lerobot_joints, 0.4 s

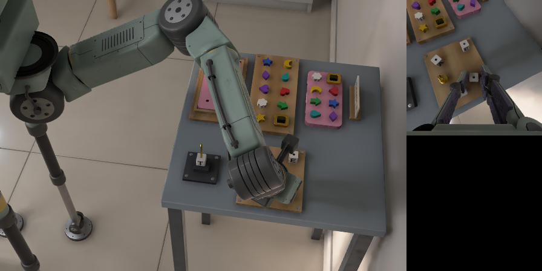R joints -17 116 93 90 -90 -110 51, 757 -152 856, 27 48 -83, 88 -48 0, 27. Torso joints 490. Camera 670 -766 1781, -7 61 -79, 99 11 -1
{"j1.pos": -16.9, "j2.pos": 115.8, "j3.pos": 93.2, "j4.pos": 89.7, "j5.pos": -90.4, "j6.pos": -109.6, "j7.pos": 50.7, "grip.pos": 22, "t1.pos": 489.6}

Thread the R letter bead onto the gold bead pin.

{"j1.pos": -16.8, "j2.pos": 115.8, "j3.pos": 93.2, "j4.pos": 89.7, "j5.pos": -90.4, "j6.pos": -109.6, "j7.pos": 50.7, "grip.pos": 10, "t1.pos": 489.6}
